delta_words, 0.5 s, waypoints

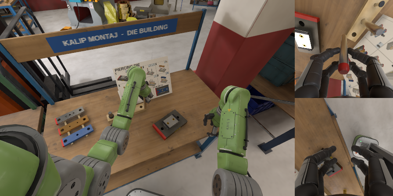R 331 629 321, 0 100 0, 2 0 -100, 37, tips 18 -26 146, 18 27 146, -18 27 147, -18 -27 147. L -6 650 548, 19 95 23, -76 -1 65, 14, tips 18 14 146, 18 -15 146, -18 -5 146, -18 5 145. Base. Camera 817, 0 77 64, 100 0 0

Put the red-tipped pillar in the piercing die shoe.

R right 1 near 1 tipaway 0 close 1t500500500i500500500m500500500r500500500 L right 112 down 3 near 133 tipaway 0 close 14t500483492i500525488m500523486r500477486 B500500500
